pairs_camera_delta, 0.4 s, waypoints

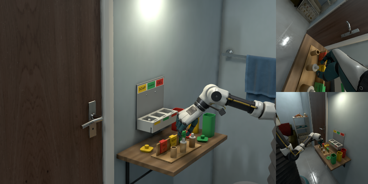R 204 189 1828, -19 83 52, -83 14 -53, 15, tips 15 26 124, 15 68 125, 6 43 74, -10 40 66, -22 39 59. Base. Camera 753, 1 -96 -26

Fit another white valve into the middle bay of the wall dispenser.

position x=-1 y=+17 z=+6 rotation rx=+0.2 ry=+0.0 rz=-0.2 grip=-10 thumb thumb_x=+0 thumb_y=+8 thumb_z=+0 index index_x=+0 index_y=-6 index_z=+0 middle middle_x=+0 middle_y=+1 middle_z=-1 ring ring_x=+0 ring_y=+0 ring_z=+0 little little_x=+1 little_y=+0 little_z=+0 | base forward=+0 left=+0 turn_left=+0.0
